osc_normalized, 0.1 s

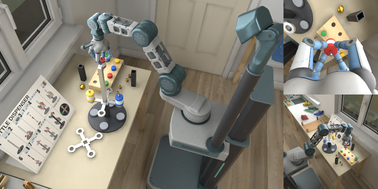R 657 -162 231, 0 0 -100, 11 -99 0, 36, tips 0 -27 155, 27 0 156, 0 28 156, -27 0 156. Base. Camera 136 819 1281, 16 -60 -78, -96 -29 2

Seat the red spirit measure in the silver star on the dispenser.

[-0.045, 0.072, 0.019, -0.002, -0.004, -0.115, 0.74, 0.000, 0.000, 0.000, 0.000, 0.000, 0.000, 0.000, 0.000, 0.000, 0.000, 0.000, 0.000, 0.000, 0.000, 0.000]
